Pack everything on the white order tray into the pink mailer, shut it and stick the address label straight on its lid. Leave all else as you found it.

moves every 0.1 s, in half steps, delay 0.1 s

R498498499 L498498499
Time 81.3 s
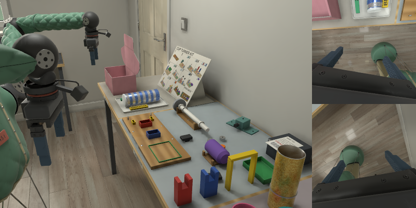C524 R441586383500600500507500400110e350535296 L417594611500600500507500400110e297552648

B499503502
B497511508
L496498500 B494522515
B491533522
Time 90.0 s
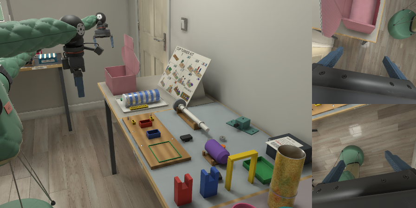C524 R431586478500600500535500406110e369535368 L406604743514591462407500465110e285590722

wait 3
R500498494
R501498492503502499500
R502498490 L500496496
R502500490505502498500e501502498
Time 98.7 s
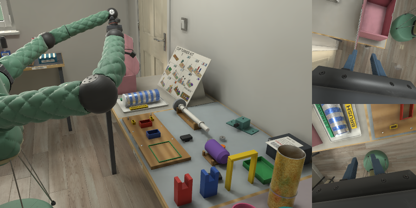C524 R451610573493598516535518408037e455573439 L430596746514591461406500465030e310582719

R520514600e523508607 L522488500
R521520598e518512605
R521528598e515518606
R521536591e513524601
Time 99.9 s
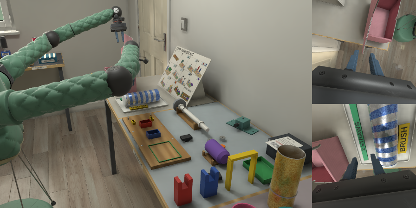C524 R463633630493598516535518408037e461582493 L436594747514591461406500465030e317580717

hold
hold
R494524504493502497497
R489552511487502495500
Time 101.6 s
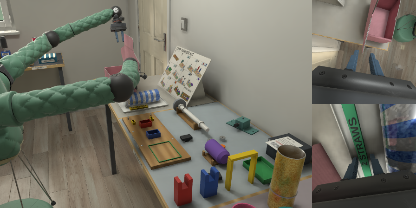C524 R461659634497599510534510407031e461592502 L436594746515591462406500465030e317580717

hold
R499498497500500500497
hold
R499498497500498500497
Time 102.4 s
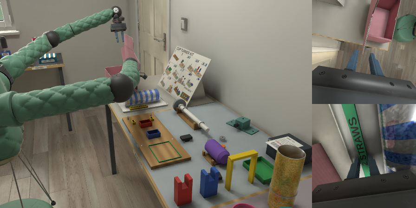C524 R461659634496599510535511407022e461592502 L436594747515591461406500465030e317580717

R499494497
R499476497500500500497
R500452496
R500430496
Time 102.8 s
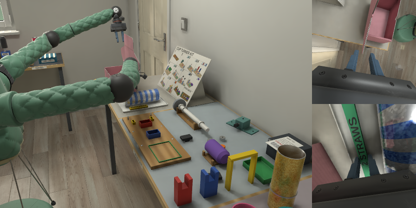C524 R461658634496599510535511407022e461592501 L436594747514591461406500465030e317580717

R499414497501502498500
R496406499501508498500e491460514
R494406500502516501500e489456513
R491430496502524501500
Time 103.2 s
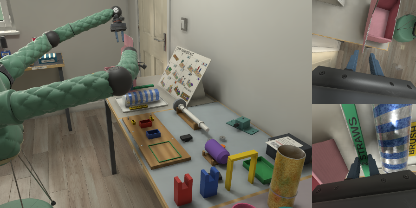C524 R461641634497599510532511406022e460583501 L436593746515591462406500465030e317580717

R488460493503532499500
R488474493503538499500
R489478494503538499500
R488478493503536499500
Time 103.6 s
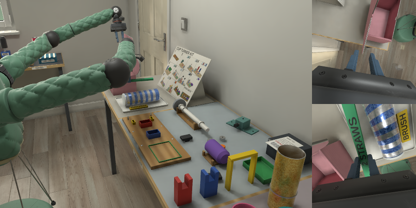C524 R459630633500599512510512401022e459575499 L436594746514591461406500465030e317580717

R488478493503536499500
R488478493503536499500
R486478492503536499500
R486476492503538499500
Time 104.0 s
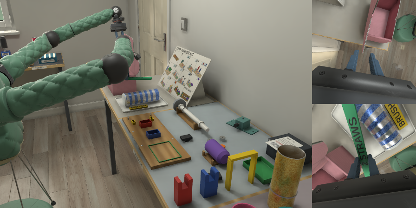C524 R457626632504599513483514402022e458570497 L436594747515591461406500465030e317580717

R487478495503536499500
R487480499503536499500e491480518
R485482507503536499500
R481484521503538499500
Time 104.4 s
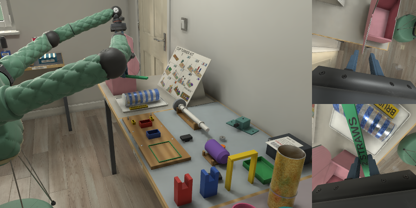C524 R454622632509599514456516412022e456564497 L436594746514591461406500465030e317580717

R478490535503538499500
R475492548503536499500
R474496557503536499500
R473498560503536499500
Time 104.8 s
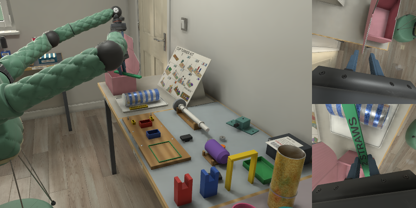C524 R450620638513598512436518425022e452560506 L436594747515591461406500465030e317580717

R472496562503538497500
R472496562503538497500e465496587
R473496567503536499500e462500590
R478496580503528499500e459512602
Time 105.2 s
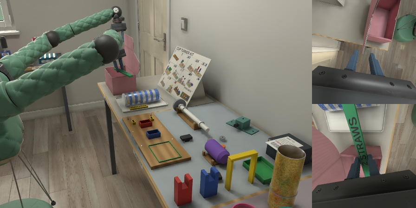C524 R444620654517598509416520450022e445556522 L436594747514591461406500465030e317580717

R482498598503520499500e452524616
R489500603503510499500
R492502606
R495500603
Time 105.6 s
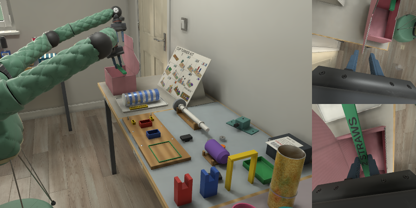C524 R440621674519598507409520465022e436558542 L436594747515591461406500465030e317580717

R495498597501500498500
R496498578
R497498552
R502496524
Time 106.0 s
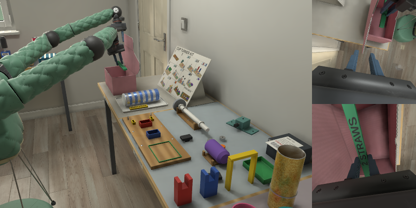C524 R439621695519598507408520465022e422565563 L436594747515591461406500465030e317579717

hold
hold
hold
R501526498
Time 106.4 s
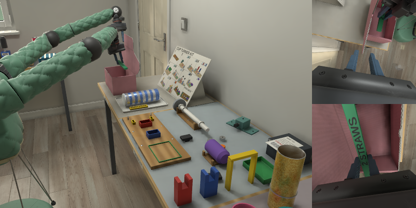C524 R439621699519598507409521465022e420567567 L436593746514591462406500465030e317579717

R504558500
R508582501
R506588500
R503590499
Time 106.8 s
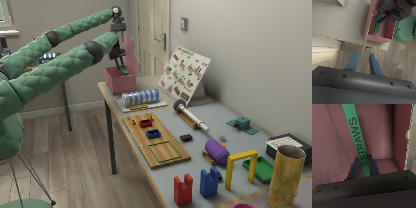C524 R440632699519598507409521465022e421572568 L436594747515591461406500465030e317579717

R501584498
R501568498
R499554497
R499540497
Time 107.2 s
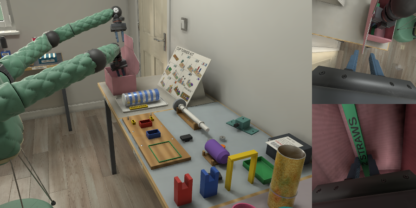C524 R441651700519598507409521465022e424582569 L436594747515591462406500465030e317579717

R500530496502500501512
R500514496
hold
hold
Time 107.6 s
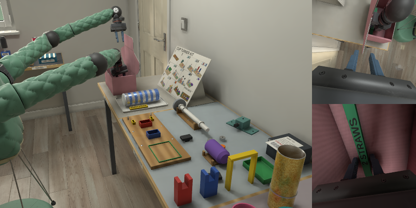C524 R441659700519598508409521465034e425586569 L436594747515591462406500465030e317579717

hold
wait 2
R497462497
R497426497
R492402493499502504500
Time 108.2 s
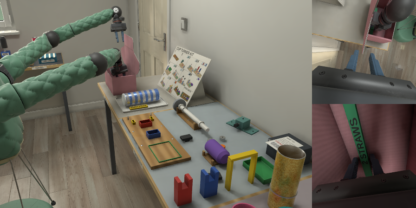C524 R441656700519598508409521465034e424584568 L436594747514591461406500465030e317579717

R483394489496500509500
R473390487494500515500
R465396480492498521500
R470410465490490520500
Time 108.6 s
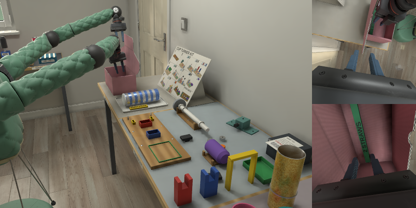C524 R438634698513599506407514465034e422575567 L436593746515591462406500465030e317579717

R484422447492482516500
R503450430496474511500e529488464
R520482420498466506500
R527498418499464502500
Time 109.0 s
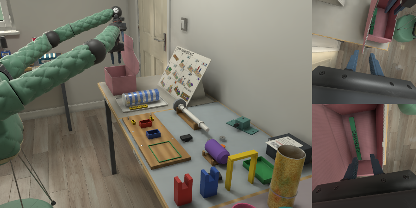C524 R434618688501600501412501453034e427568560 L436594747514591461406500465030e317579717

R529502419500462500500
R529502419500462500500
R528502421500464500500
R529502417498462499500
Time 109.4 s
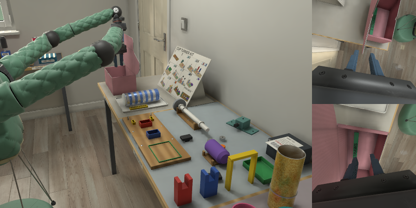C524 R441619671500600501429501430034e439567543 L436594747514591462406500465030e317579717

R527502416498462499500
R526500420499464502500
R529500419499464502500
R529500417500462500500e528514438
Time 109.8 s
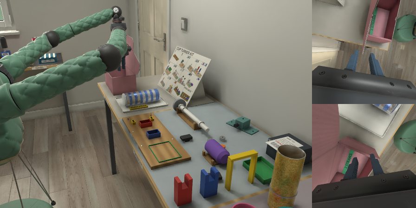C524 R447620654500600501451501413034e449568526 L436594746515591461406500465030e317580717

R529500419500462500500
R529500419500462500500
R527500418500464500500
R527500418498464499500
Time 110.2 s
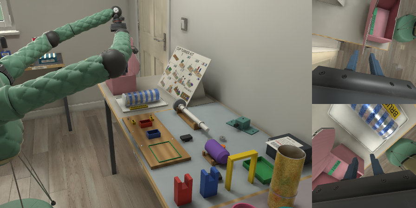C524 R454620636500600501478501402034e455570508 L436594746515591461406500465030e317580717

R529500419498462499500
R528502421500464500500
R529502419499464502500e513520437
R529500419499462502500
